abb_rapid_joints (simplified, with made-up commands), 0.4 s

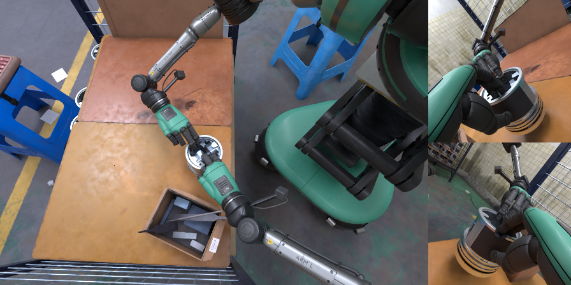R joints 27 59 -18 69 -43 86 65, 449 -346 480, 3 57 -82, 9 82 57, 9, tips 13 33 124, 23 58 124, 6 55 126, -10 43 56, -22 42 51. L joints 97 1 -115 68 0 24 66, 462 -246 492, -10 -50 -86, 16 85 -51, 27, tips 15 -25 124, 24 -67 125, 7 -66 125, -10 -41 59, -22 -41 53. Torso joints 24. Camera 565 -121 1092, -25 -28 -93, -72 69 -1
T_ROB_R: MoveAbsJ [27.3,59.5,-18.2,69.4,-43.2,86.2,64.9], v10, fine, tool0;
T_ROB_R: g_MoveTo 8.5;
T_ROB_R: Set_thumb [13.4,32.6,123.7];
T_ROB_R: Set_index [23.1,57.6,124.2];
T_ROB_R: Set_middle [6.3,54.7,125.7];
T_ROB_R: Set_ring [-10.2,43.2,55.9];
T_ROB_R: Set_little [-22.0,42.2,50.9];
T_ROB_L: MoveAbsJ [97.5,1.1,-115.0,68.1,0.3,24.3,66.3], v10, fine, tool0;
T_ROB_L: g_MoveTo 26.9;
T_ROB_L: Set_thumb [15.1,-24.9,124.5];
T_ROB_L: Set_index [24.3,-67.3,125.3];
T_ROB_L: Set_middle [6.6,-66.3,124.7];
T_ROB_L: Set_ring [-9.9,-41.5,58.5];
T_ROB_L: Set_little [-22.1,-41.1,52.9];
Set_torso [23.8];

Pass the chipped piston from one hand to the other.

T_ROB_R: MoveAbsJ [27.2,59.4,-18.0,69.2,-42.4,87.0,64.8], v20, fine, tool0;
T_ROB_R: g_MoveTo 0.0;
T_ROB_R: Set_thumb [17.8,61.0,111.8];
T_ROB_R: Set_index [21.5,47.5,120.0];
T_ROB_R: Set_middle [5.5,42.8,117.9];
T_ROB_R: Set_ring [-10.6,42.6,55.9];
T_ROB_R: Set_little [-21.3,41.4,51.5];
T_ROB_L: MoveAbsJ [98.4,1.3,-115.2,69.6,0.3,23.2,66.8], v20, fine, tool0;
T_ROB_L: g_MoveTo 29.3;
T_ROB_L: Set_thumb [15.1,-25.1,124.5];
T_ROB_L: Set_index [24.3,-68.2,125.4];
T_ROB_L: Set_middle [5.7,-71.5,125.4];
T_ROB_L: Set_ring [-9.8,-40.6,64.6];
T_ROB_L: Set_little [-20.9,-38.6,57.9];
